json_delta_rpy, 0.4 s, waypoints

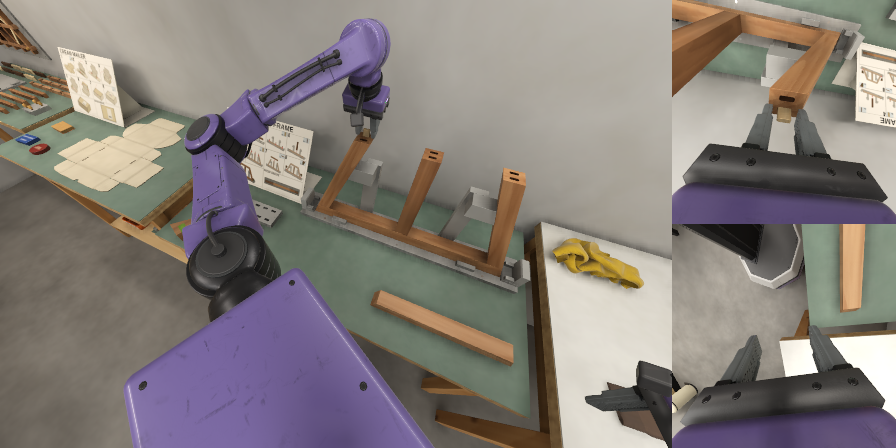R 390 -244 282, -26 5 -97, 86 47 -20, 68. L 501 444 409, 31 16 -94, -45 89 0, 33. Base. Head 52 54. Camera 95 58 743, 36 46 -81, 79 -62 0

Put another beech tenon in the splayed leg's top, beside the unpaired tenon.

{"right": {"position": {"x": 0.0, "y": 0.0, "z": -0.1}}, "left": {"position": {"x": -23.7, "y": 20.6, "z": 31.0}, "rotation": {"roll": -0.4, "pitch": 0.3, "yaw": 0.0}}}
